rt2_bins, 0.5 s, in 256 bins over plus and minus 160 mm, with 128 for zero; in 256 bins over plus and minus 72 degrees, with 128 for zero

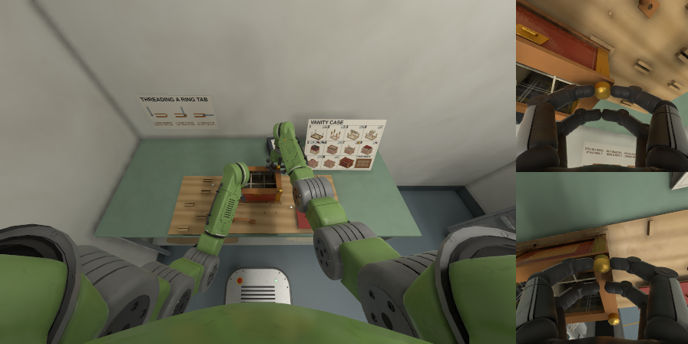R 613 -103 133, -7 1 -100, -15 -99 0, 18, tips 18 -17 130, 18 17 130, -18 11 128, -18 -11 128. L 510 118 141, 31 17 -93, -47 89 0, 18, tips 19 17 130, 18 -16 131, -18 -7 129, -18 7 129. Base. Head 0 56. Camera 105 0 876, 56 0 -83, 0 -100 0

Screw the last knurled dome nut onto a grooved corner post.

0 137 139 128 128 128 22 250 128 129 127 128 126 127 128 126 127 128 130 127 126 115 125 121 144 34 250 128 128 128 128 130 126 128 129 127 128 127 127 128 128 128 128 128
